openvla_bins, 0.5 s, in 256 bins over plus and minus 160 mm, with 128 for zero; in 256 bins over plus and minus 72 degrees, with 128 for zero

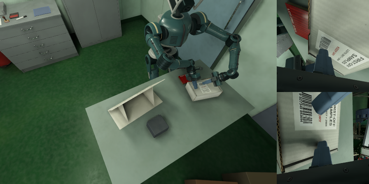R 476 -39 1111, 36 89 27, 39 12 -91, 0. L 550 -75 1119, -61 27 74, 20 96 -19, 0. Base. Camera 988, 1 -55 -83

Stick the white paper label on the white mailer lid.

128 128 128 128 128 128 1 127 130 139 130 125 129 0 128 128 128
